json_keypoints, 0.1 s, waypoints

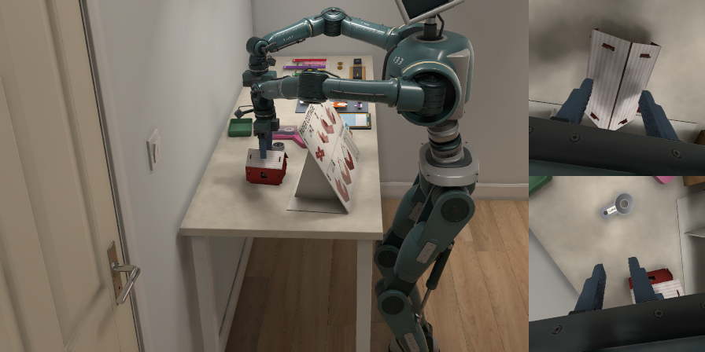R 569 -188 1032, -2 0 -100, -98 18 1, 30. L 534 -1 943, 1 0 -100, -15 -99 0, 60. Base. Camera 238 2010 1871, 13 -88 -45, -99 -13 -5
{"right": {"points": [571.1, -187.6, 1151.6, 594.0, -192.6, 1031.2, 544.4, -183.6, 1032.0]}, "left": {"points": [533.2, -1.4, 1063.1, 527.7, -40.5, 942.9, 540.0, 38.4, 943.2]}, "base": [0.0, 0.0, 0.000]}

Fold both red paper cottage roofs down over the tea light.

{"right": {"points": [570.4, -188.0, 1150.9, 594.3, -192.7, 1030.7, 544.7, -184.0, 1031.0]}, "left": {"points": [533.3, -1.6, 1123.1, 527.8, -40.5, 1002.9, 539.9, 38.4, 1003.3]}, "base": [0.6, -0.5, 0.000]}
